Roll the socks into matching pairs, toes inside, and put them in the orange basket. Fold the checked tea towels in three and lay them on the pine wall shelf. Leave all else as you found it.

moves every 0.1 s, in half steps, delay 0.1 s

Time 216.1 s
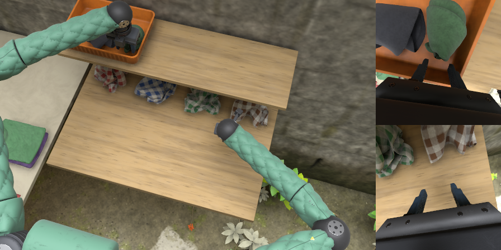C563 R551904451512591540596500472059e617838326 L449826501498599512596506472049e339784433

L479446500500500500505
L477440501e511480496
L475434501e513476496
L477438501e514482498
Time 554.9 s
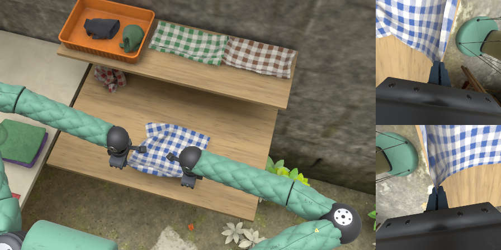C563 R510888391500600500528500596002e616810328 L445888410500600500472500404002e328794433

R494506479492500502500 L492504480494498502500
R491508469490500503500 L489510470490500503500e506510505
R487510464488500502500 L485512465487500504500
R486510462484500503500 L484512463487500504500
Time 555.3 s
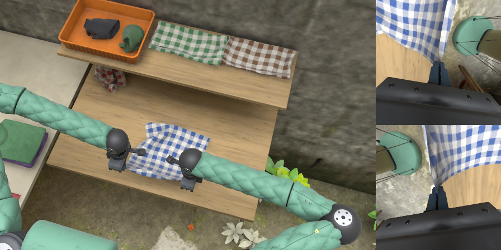C563 R509889388499600496528504596002e617811328 L444889406499600496472496404002e328794433

R486510462485500505500 L485510465487500504500
R488506466487500504500 L488506466487500504500
R488504466489500504500e499506504 L490504467489500504500
R489504470490500503500e499504504 L491504469490500503500
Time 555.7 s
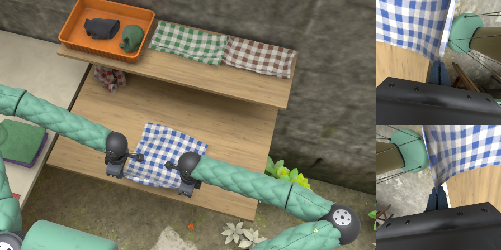C563 R506892380496599485528516595002e617813328 L441892398495599485473485405002e328797433

R491502469490500503500e501504502 L489502470490500501500
R491500471490500503500 L489500472490500501500
R490500474490500503500 L492500473490500503500
R492500480492500502500 L494502479492500502500
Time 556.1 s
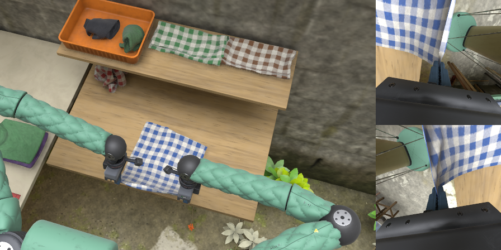C563 R505893374494597478527523593002e617814328 L440892393494598479473478406002e327799434

R494498487494500502500 L495500485494500502500
R496498493
hold
hold
